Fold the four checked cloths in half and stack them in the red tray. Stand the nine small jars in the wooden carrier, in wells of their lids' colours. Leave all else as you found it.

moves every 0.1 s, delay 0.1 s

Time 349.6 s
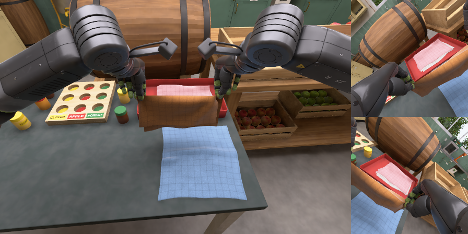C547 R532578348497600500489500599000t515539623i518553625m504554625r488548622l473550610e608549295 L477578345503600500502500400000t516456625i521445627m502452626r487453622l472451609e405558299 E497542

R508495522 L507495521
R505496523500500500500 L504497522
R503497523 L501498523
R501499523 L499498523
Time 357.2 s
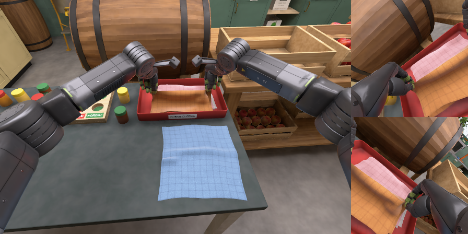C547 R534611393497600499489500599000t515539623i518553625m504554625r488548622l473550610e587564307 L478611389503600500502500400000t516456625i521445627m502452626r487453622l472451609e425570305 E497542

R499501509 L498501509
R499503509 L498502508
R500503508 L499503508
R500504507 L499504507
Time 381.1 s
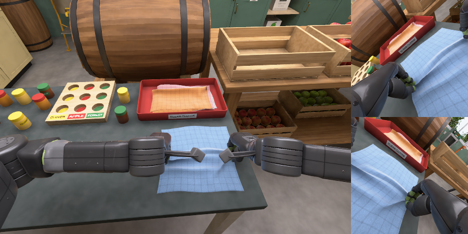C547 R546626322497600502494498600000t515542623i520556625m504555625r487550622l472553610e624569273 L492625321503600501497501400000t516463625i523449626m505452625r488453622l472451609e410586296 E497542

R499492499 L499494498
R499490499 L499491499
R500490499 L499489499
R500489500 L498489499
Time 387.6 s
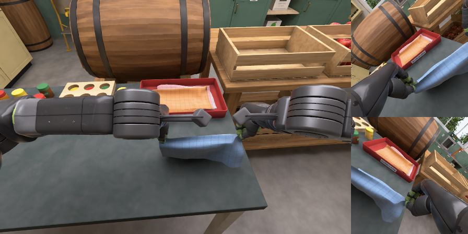C547 R546596324497600501494499600000t515543623i520556625m504555625r487550622l472553610e625557275 L491597322502600501497501400000t516463625i523449626m505452625r488453622l472451609e411563302 E497542

R497477506 L496479505e498476500
R497478508 L496478506500499500500e497478499
R496479508499499500500 L496478507e498483499
R495479510 L495479508
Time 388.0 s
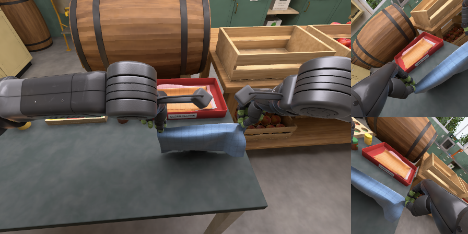C547 R545586327497600501493499600000t515543623i520556625m504555625r487550622l472553610e622552279 L490587325502600500498500400000t516463625i523449626m505452625r488453622l472451609e410552302 E497542

R494481512 L494481510
R493483515500499499500 L493482513500499500500
R493486516 L492485514
R492488518500499500500 L492488516500499500500
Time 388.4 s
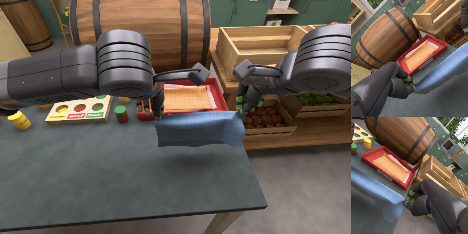C547 R544580332497600500492500600000t515543623i520556625m504555625r487550622l472553610e620550282 L488580329502600500499500400000t516463625i523449626m505452625r488453622l472451609e409549301 E497542

R492491519 L491490517500499500500
R492494519 L491493518
R491495520501499500500 L491495519
R491496520 L490496519501499500500
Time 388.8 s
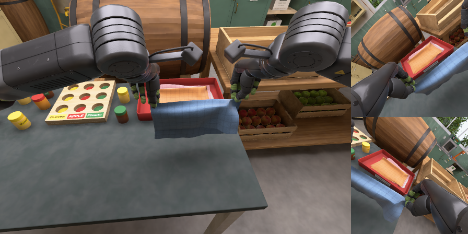C547 R541576339497600499491500600000t515543623i520556625m504555625r487550622l472553610e615549287 L485577336502600500500500400000t516463625i523449626m505452625r488453622l472451609e408548300 E497542

R492496520 L490496519
R492497518500499500500 L491496517500499500500
R493497517i499483493 L492497516500499500500
R494497514 L493497513
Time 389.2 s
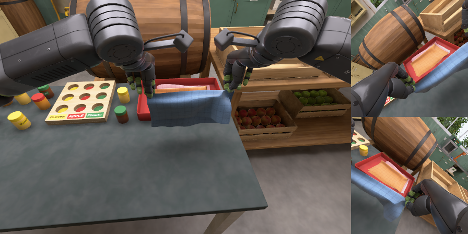C547 R537575349497600499490500599000t515543623i520556625m504555625r487550622l472553610e610549293 L482575345502600499501499400000t516463625i523449626m505452625r488453622l472451609e407548300 E497542

R495497512i500483493 L494497512501499500500
R496497510l500499500 L495497509
R497498508 L496497507e499497499
R498498506 L497498505
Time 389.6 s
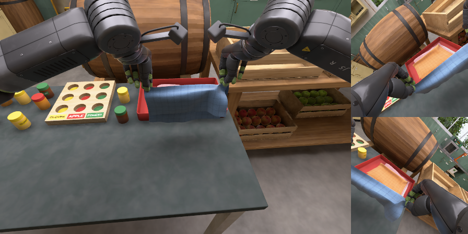C547 R535575353497600499489500599000t515543623i520556625m504555625r487550622l472553610e607548295 L480575349502600500502500400000t516463625i523449626m505452625r488453622l472451609e407548300 E497542

R498498504 L497498504
R499499501500499500500
hold
hold
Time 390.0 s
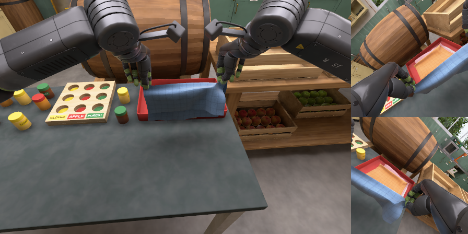C547 R534575356497600499489500599000t515543623i521556625m504555625r487550622l472552610e606548296 L479575352502600500502500400000t516463625i523449626m505452625r488453622l472451609e407548300 E497542

hold
hold
R499499499
hold
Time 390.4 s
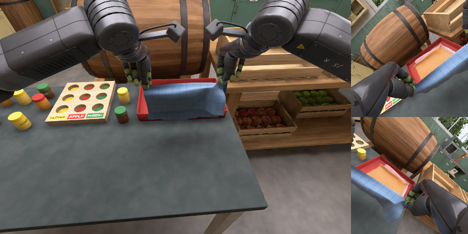C547 R535575356497600499488500599000t515543623i521556625m504555625r487550622l472552610e606549296 L479575352502600500502500400000t516463625i523449626m505452625r488453622l472451609e407548300 E497542

hold
hold
hold
hold
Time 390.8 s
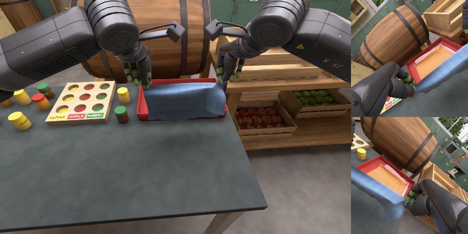C547 R534575356497600499489500599000t515543623i521556625m504555625r487550622l472552610e606549296 L479575352502600500502500400000t516463625i523449626m505452625r488453622l472451609e407548300 E497542

hold
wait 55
R500499501 L499499501
R500499504 L499499504
R500499507 L499499507
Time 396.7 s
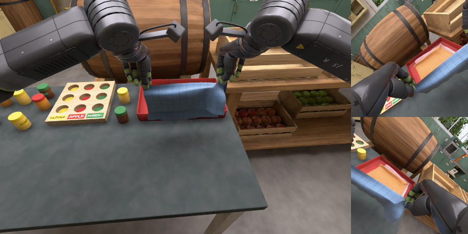C547 R534575356497600499488500599000t515543623i521556625m504555625r487550622l472552610e606549296 L479575352502600500502500400000t516463625i523449626m505452625r488453622l472451609e407548300 E497542

R499499510 L499500509
R499499512 L499500512
R499499514 L499499514500499500500
R500499516 L499499516
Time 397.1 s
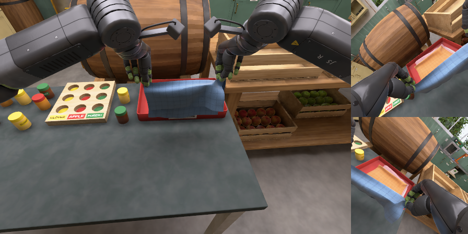C547 R534575360497600499488501599000t515543623i521556625m504555625r487550622l472552610e604549297 L479575356502600500502500400000t516463625i523449626m505452625r488453622l472451609e408548300 E497542

R499499516 L499499515
R499499516 L499499515
R499499516 L498499515
R499500515501500499500 L498501516
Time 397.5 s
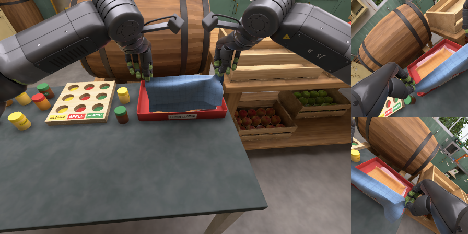C547 R534575367497600499488501599000t515543623i521556625m504555625r487550622l472552610e601549299 L479575363502600500503500400000t516463625i523449626m505452625r488453622l472451609e411548302 E497542

R499502515 L499503515
R499507512 L499507511
R500511508 L499511507
R500514504 L499514503
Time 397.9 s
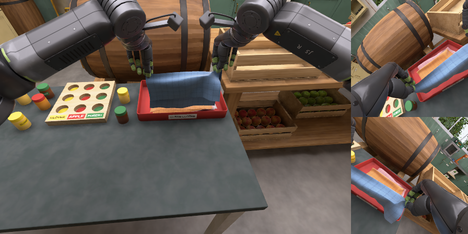C547 R534577373498600499488500599000t515543623i521556625m504555625r487550622l472552610e598549301 L479577369502600500503500400000t516463625i523449626m505452625r488453622l472451609e413549303 E497542

R500515502 L499515501e499506500
R500516501 L499515501e499505500
R500515502 L499515502
R500514505 L499514505
